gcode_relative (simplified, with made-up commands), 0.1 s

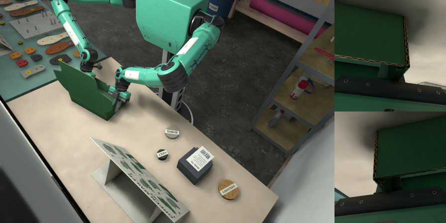R 516 -256 26, 49 2 -87, -5 100 0, 9. L 505 -11 24, 48 4 -87, -6 100 1, 9. Base. Camera 1065 580 987, -58 -29 -76, -55 83 11

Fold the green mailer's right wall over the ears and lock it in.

T1 G91 G1 X0.0 Y0.0 Z0.0 A0.0 B0.0 C0.0 S9.3
T2 G91 G1 X0.0 Y0.0 Z0.0 A0.0 B0.0 C0.0 S6.8
